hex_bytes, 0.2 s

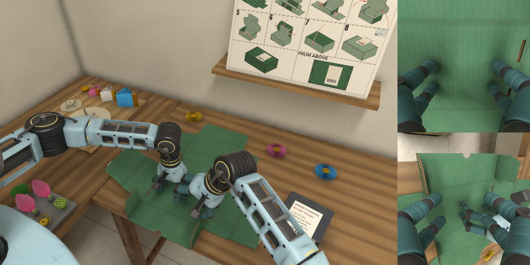R -38 638 456, -45 86 25, -77 -52 38, 53, tips 19 -35 131, 19 34 131, -19 34 131, -19 -34 131. L -95 733 566, -1 100 0, -89 -1 46, 70, tips 19 45 131, 19 -42 130, -19 -46 130, -19 43 131. Base. Camera 1509, -2 66 75, 100 3 0

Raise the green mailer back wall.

6077A47D09C07C17DA82C8008008008008008008008008008008008008008008008008008005A6800800800800800800800800800800800800800800800
